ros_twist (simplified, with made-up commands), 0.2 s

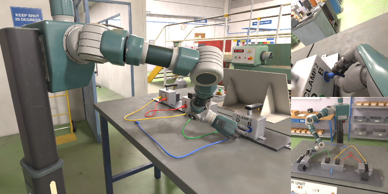R 552 -493 55, 74 -50 -45, -57 -82 -2, 2, tips 12 37 123, 24 53 126, 6 55 125, -10 41 63, -21 39 57. Base. Camera -295 -661 415, 73 63 -26, 65 -76 -2

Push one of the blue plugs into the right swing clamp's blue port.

twist: {linear: {x: -0.052, y: 0.008, z: -0.012}, angular: {x: 0.00, y: 0.00, z: 0.00}}
gripper: {position: 0.000}
thumb: {thumb_x: 0.002, thumb_y: 0.010, thumb_z: -0.006}
index: {index_x: 0.000, index_y: -0.004, index_z: -0.005}
middle: {middle_x: -0.002, middle_y: -0.006, middle_z: -0.003}
ring: {ring_x: 0.000, ring_y: 0.000, ring_z: 0.000}
little: {little_x: 0.000, little_y: 0.000, little_z: 0.000}
cmd_vel: {linear: {x: 0.000, y: 0.000}, angular: {z: 0.00}}
